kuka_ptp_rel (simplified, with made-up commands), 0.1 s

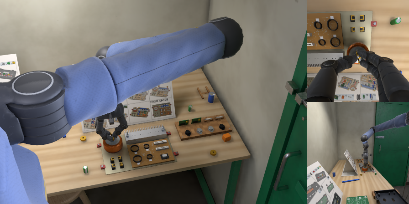R joints 87 72 -116 125 -67 -18 57, 498 -444 79, 1 0 -100, 13 99 0, 3, tips 0 -12 175, 15 9 176, -15 17 178. Torso joints 831. Base. Camera -591 -313 1180, 73 -21 -65, -27 -96 -1

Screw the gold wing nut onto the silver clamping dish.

GRIP(22.9)
SET_thumb({thumb_x 0.0, thumb_y -11.4, thumb_z 0.8})
SET_index({index_x 0.0, index_y 9.9, index_z 1.0})
SET_middle({middle_x 0.0, middle_y 7.8, middle_z 0.0})
